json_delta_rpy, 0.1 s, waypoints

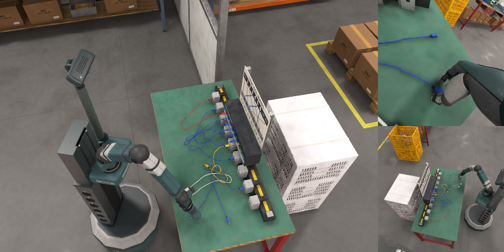R 601 -153 22, -17 27 -95, 79 -54 -29, 17, tips 15 25 125, 16 69 126, 7 43 74. Base. Camera 743 -874 1874, -13 59 -80, 98 18 -2

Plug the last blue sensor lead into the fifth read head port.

{"arm": {"position": {"x": 0.0, "y": 0.0, "z": 14.9}, "thumb": {"thumb_x": -0.3, "thumb_y": -0.4, "thumb_z": 0.0}, "index": {"index_x": 0.0, "index_y": -0.2, "index_z": -0.1}, "middle": {"middle_x": -0.1, "middle_y": 0.4, "middle_z": -0.1}}}
